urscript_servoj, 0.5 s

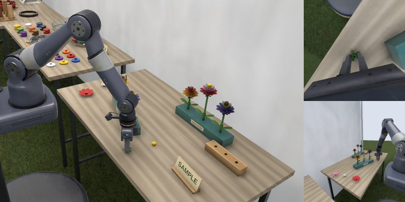R joints 50 60 84 0 36 -17, 365 -365 22, 1 0 -100, 55 84 0, 23. Torso joints 550. Base. Camera -164 -1253 876, 50 70 -51, 83 -55 6
servoj([0.8767, 1.0398, 1.4705, 0.0070, 0.6230, -0.3006])
rq_move(203)
set_torso([0.550])
set_base([0.000, 0.000, 0.0000])

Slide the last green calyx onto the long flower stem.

servoj([0.8774, 1.0506, 1.4668, 0.0069, 0.6162, -0.3014])
rq_move(210)
set_base([0.000, 0.000, -0.0001])
